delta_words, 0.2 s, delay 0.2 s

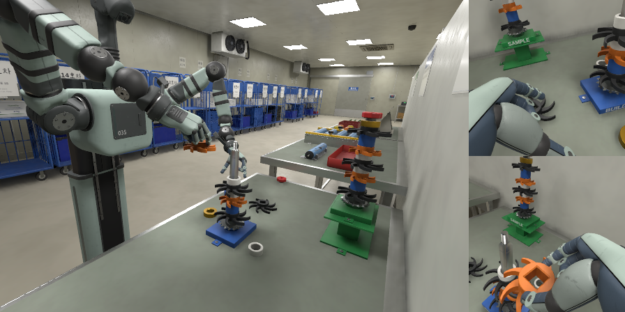R -87 126 578, 24 78 58, 91 2 -41, 25, tips 12 13 104, 12 64 105, 5 38 53, -8 36 47. L 9 314 854, -26 79 -56, -91 -1 41, 60, tips 12 10 103, 12 -89 104, 5 -37 62, -8 -34 55. Base. Camera 437, 1 27 96, 100 -4 0

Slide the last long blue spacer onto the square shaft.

R right 74 up 24 away 48 ccw 7 close 15t502516497i503484497m500500500r500500500 L left 10 down 31 away 60 cw 3 close 1t500500500i500500500m500500500r500500500
